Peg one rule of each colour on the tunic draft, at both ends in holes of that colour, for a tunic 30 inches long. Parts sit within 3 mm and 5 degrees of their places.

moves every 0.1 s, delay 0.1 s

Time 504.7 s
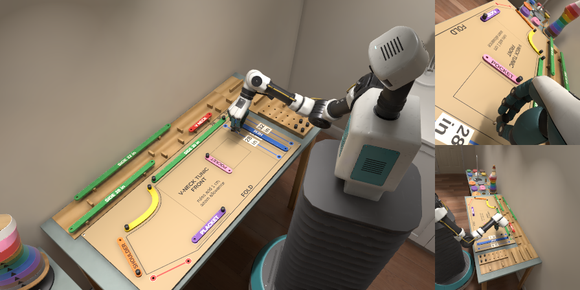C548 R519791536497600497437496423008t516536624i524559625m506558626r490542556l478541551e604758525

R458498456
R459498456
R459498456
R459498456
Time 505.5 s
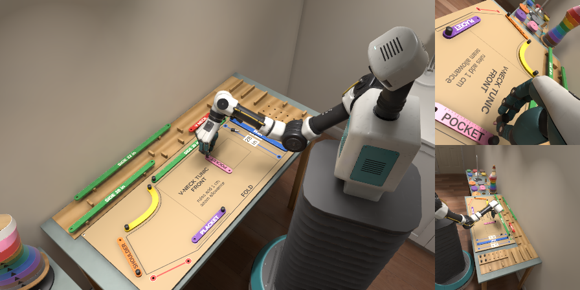C548 R487791503498600497437496423008t516536624i524559625m507558625r490543556l478541551e572756492

R486498484
R495498492
hold
hold
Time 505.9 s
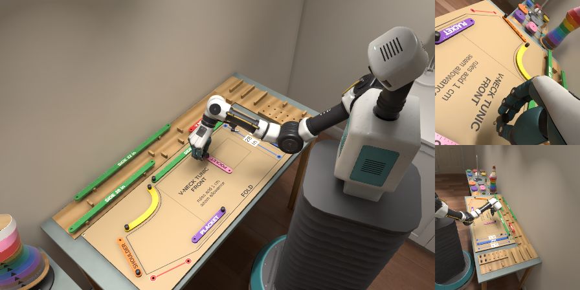C548 R481790497498600497437496423008t516536624i524559625m507558625r490543556l478541551e567753487

hold
hold
B503505502
B508513504
B513523507
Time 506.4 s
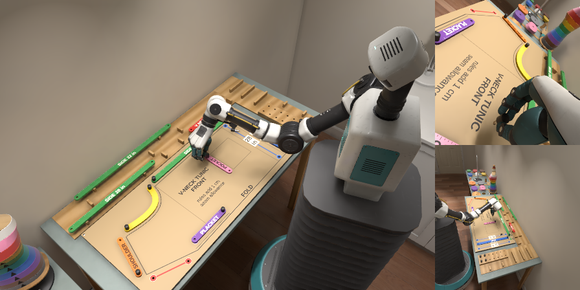C548 R481790497497600497437496423008t516536624i524559625m507558625r490543556l478541551e566753487

B518532510
B523541513
B527547515
B529552517
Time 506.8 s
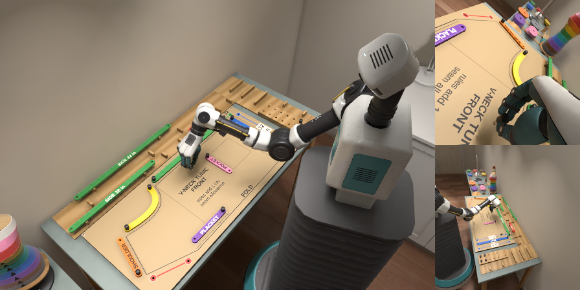C548 R469790483497600497439496421008t516536624i524559625m507558625r490543556l478541551e554753475

B532557519
B533559519
B534560520
B533560520
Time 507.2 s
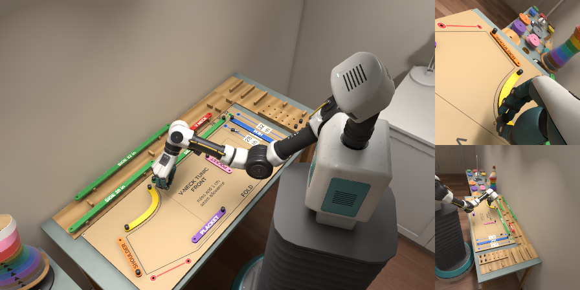C548 R446790458498600497443496418008t516536624i524559625m507558625r490543556l478541551e532753455

B531557518
B529553517
B527547515
B523541514
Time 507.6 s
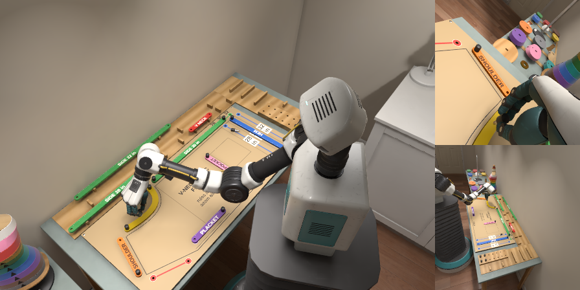C548 R425791430498600497448496415008t516536624i524559625m507558625r490543556l478541551e511753432

B518532511
B514524508
B509515505
hold
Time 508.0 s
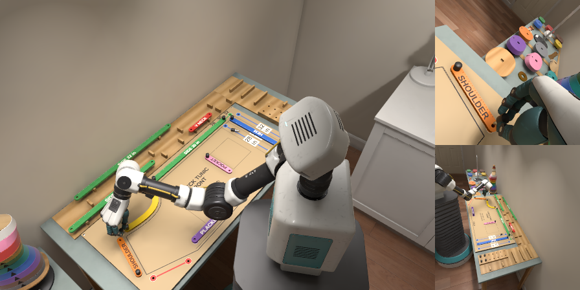C548 R412790412498600497451496413008t516536624i524559625m507558625r490543556l478541551e499753417

hold
hold
hold
hold
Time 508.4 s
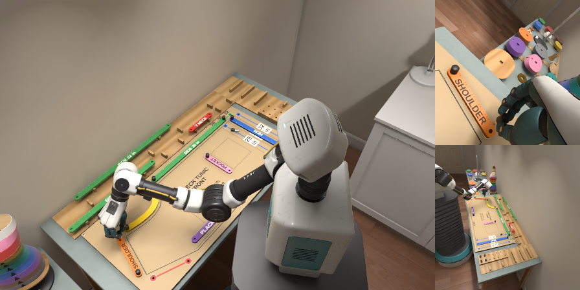C548 R412790411498600497451496413008t516536624i524559625m507558625r490543556l478541551e497753416

hold
hold
hold
hold
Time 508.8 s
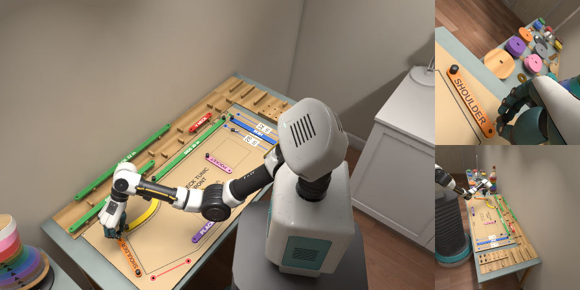C548 R411791411498600497451496413008t516536624i524559625m507558625r490543556l478541551e497753416

hold
hold
R498503501
R496507503
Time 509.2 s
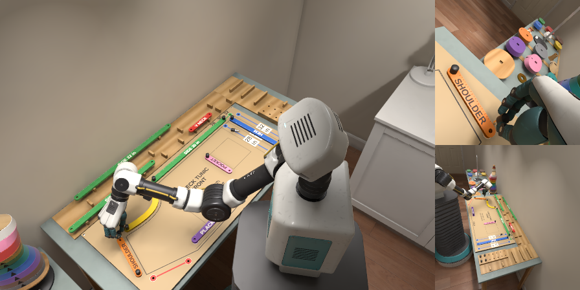C548 R411790411498600497451496413008t516536624i524559625m507558625r490543556l478541551e497753416

R495509505
R495507504
hold
R500500500
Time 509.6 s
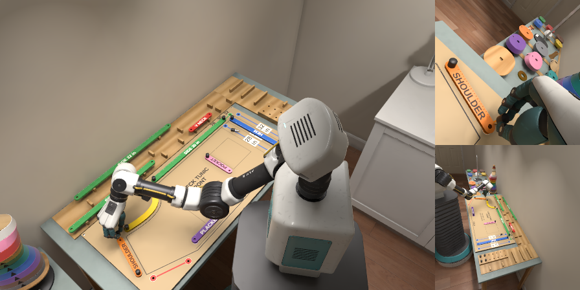C548 R409794413498600497451496413008t516536624i524559625m507558625r490543556l478541551e496751418

Rt501510497m499493497
hold
hold
R500500499
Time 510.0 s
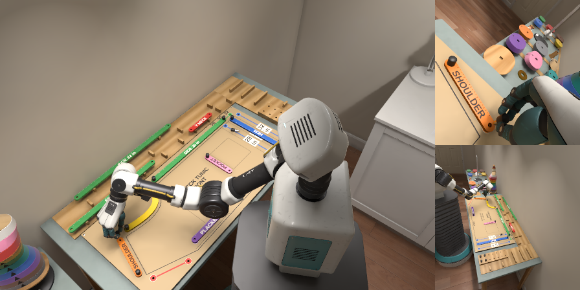C548 R409794413498600497451496413008t516536624i524559625m506558625r490543556l478541551e495751418

R500502499
R500503498
R500503498
R500503498501500499500
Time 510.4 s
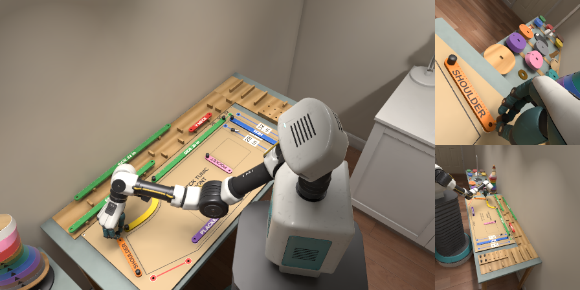C548 R409796413498600497451496413008t516536624i524559625m506558625r490543556l478541551e495751418

R500503499
R500503498
R500503499
R501503499
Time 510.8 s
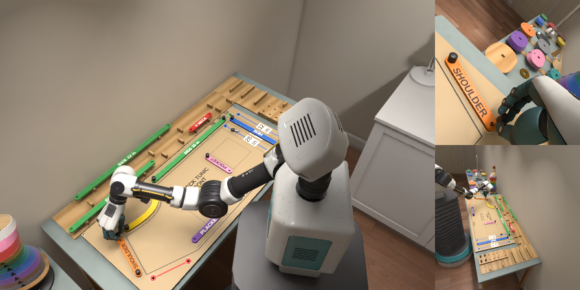C548 R409798413499600497451497413008t516536624i524559625m506558625r490543556l478541551e495750418

R501504499
R502503499
R502501500t499510497m500495497
R502500501
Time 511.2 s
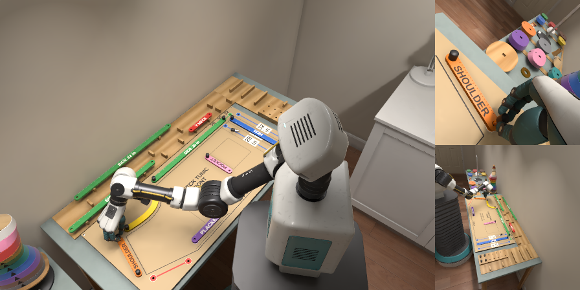C548 R409800413499600497451497413008t516536624i524559625m506558625r490543556l478541551e495751418

R501501500
R501503499
R501498499
R501498499
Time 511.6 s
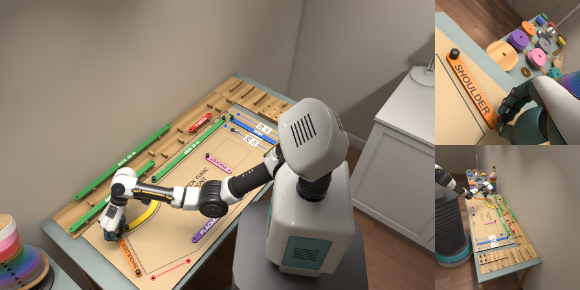C548 R409800413499600497451497413008t516536624i524559625m506558625r490543556l478541551e495751418

hold
hold
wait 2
R501501499
R501504499500501501500t500515495i499494498m500492497
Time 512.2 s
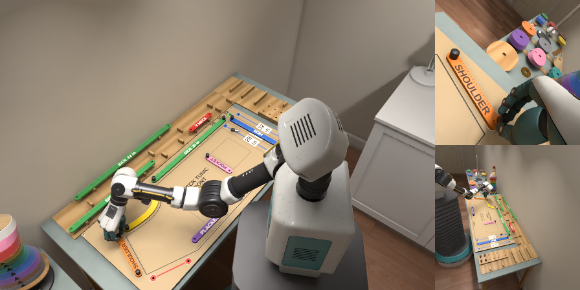C548 R409800413499600497451497413008t516536624i524559625m506558625r490543556l478541551e495751418

R501506499t500516494i499493497m500491496
R502509499499500500500
R502511499i499493498
R503512500
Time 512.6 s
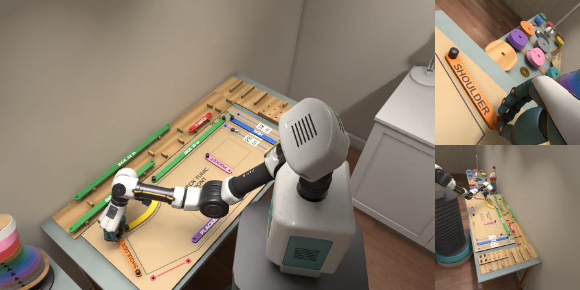C548 R409801413497600497451496413007t515537624i524559624m506558625r490543556l478541551e495751418

R503512499
R503512499
R503511499
hold
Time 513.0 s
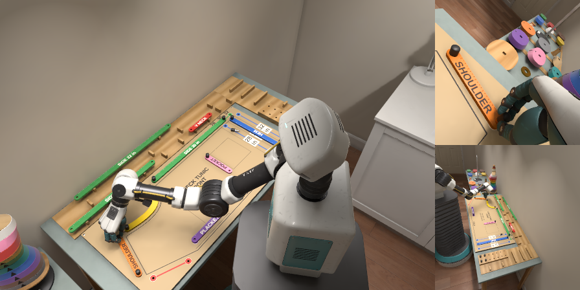C548 R409803413497600496451495413006t515537623i525559625m506558624r490543556l478541551e495751419

hold
hold
R501503499t501511496i498495498m499493497
R501500498t500504499i499498499m500498499
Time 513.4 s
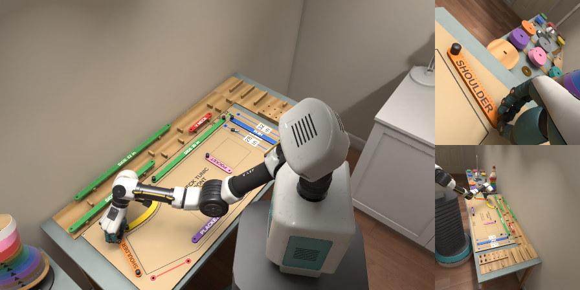C548 R409804413497600496451496413006t515537623i525559625m506558624r490543556l478541551e495751419

R501495498t500499500i500501500m500501500
R501489499t500497500i501503500m501503500
R500482499t500496500i501504500m500504500
R500479498i500503500
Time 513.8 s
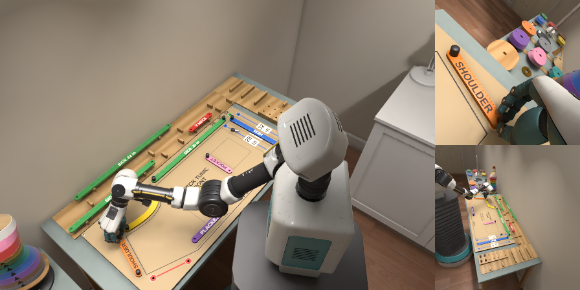C548 R408802413498600496451496413011t515534624i525561625m506560625r490543556l478541551e495751418

R497485492m500503500r500500501l500500501
R494492487t500498500i499501500r500498504
R493497486t500497500i499501500m500502500r500497505l500498505
R495499490t500497501m500501501r500498506l500499503
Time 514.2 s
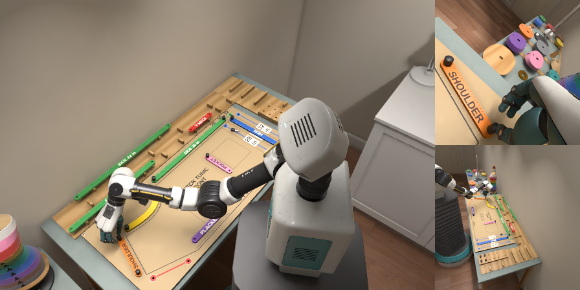C548 R407797410498600496451496413017t515531624i525564625m506563625r490542558l478541552e494750417

R498500494l501497504
Rl501498503
Rr500500502l501499503
Rr500500502
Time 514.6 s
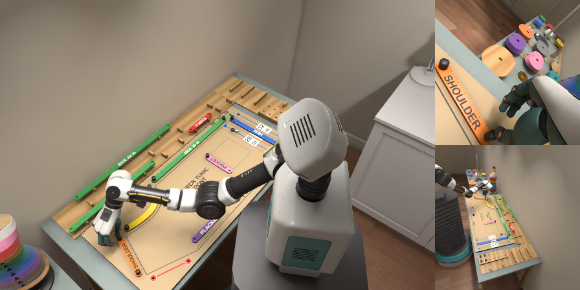C548 R406797408498600496451496413021t515529625i524564625m506564626r490540563l479538558e493748415

Rr500500502
R500499500r500500502l500500501
R500501500501500500500
R501503500
R503504500
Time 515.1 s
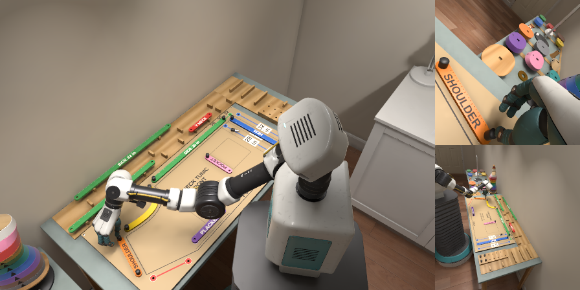C548 R405798408498600497451496413021t515529625i524564625m506564626r490540566l479538559e492748416

R503504500
R504505501
R504507501
R504509501
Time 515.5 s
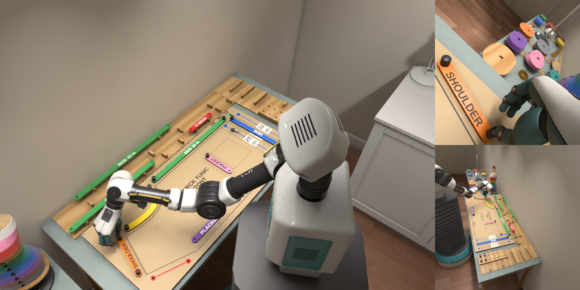C548 R406799409498600497451497413018t515531624i524564625m506564626r490540566l479538559e493749416

R503510500t500497501
R502510499
R502509499t499496501
Rt499495501
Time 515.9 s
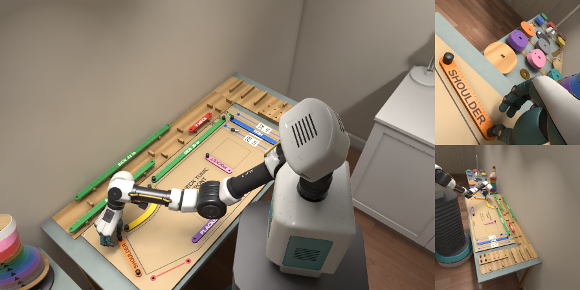C548 R406800409498600498451497413018t516531624i524564625m506564626r490540566l479538559e493749416

hold
Rt499494501
hold
R502506499t499493501
R502500500
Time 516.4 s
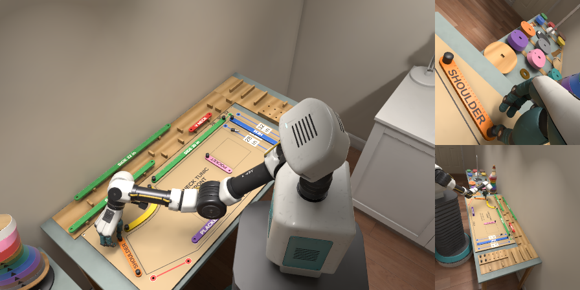C548 R406800409498600498451497413018t516531624i524564625m506564626r490540566l479538559e493749416

R502492500
R501482500t499493502
R500474498t500500501
R501475498t500504500
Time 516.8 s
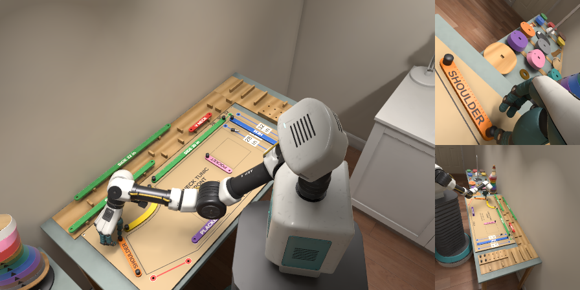C548 R407798410499600497451497413025t514525625i524564625m506564626r490540566l479538559e493749416

R501481498
R501490499
R500495499
hold
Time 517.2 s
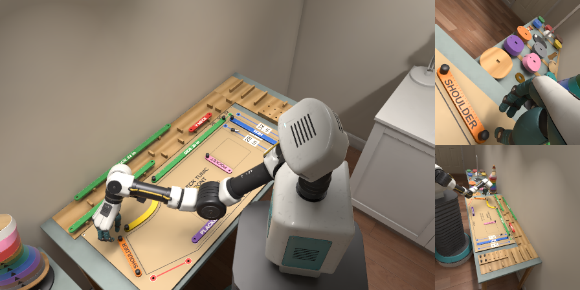C548 R407791409498600497451497413021t515528625i524564625m506564626r490540566l479538559e493749415

hold
hold
Rt501499500i500503501m500500499
Rt500491501i499513503m499493494
Rt500477501i498527502m499481477
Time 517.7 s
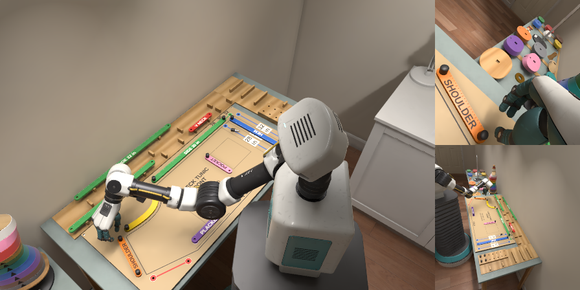C548 R406791409498600497451497413022t515528625i524566626m506564625r490540566l479538559e493749415

Rt500466499i495532499m499482463
Rt500468497i495527496m501489461
Ri494516496m501497473
Ri495507498
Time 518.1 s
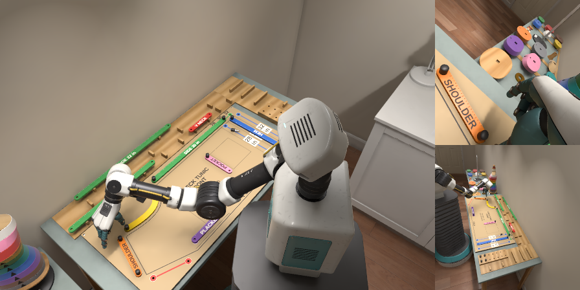C548 R406791409498600497451497413065t515493624i519601625m506544583r490540566l479538559e493749415

Ri497503499m500499494
hold
hold
R506499505500504500500t501511501i500490501
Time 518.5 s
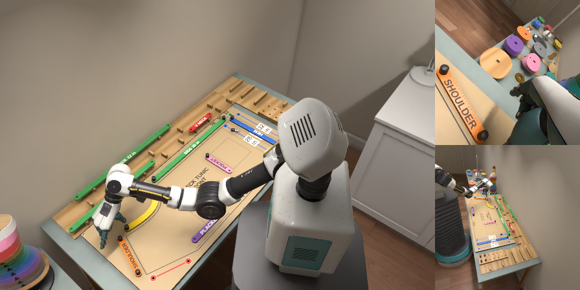C548 R406791409498600497451497413071t515488623i515604624m506543574r490540566l479538559e493749415

R511499512500509500500i500488501
R518499521500515500500t500515501i500488501
R522498526500518501500t500512500i500489500
R525499530500520500500t500513500i500489500
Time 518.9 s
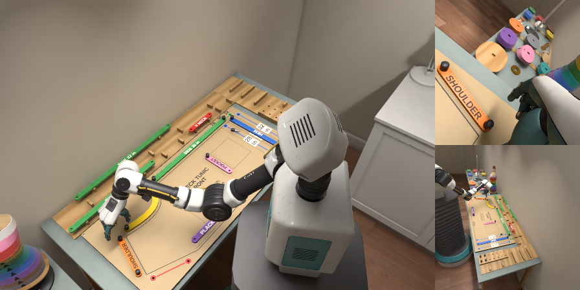C548 R411791415498600497439496421051t515501624i515591626m506543574r490540566l479538559e498754417

R525499530500520500500t500513500i500490500
R524498530500521500500t500512500i500490500
R524499530500521500500t500510500i500489500
R524499530500521500500t500509500i500489500
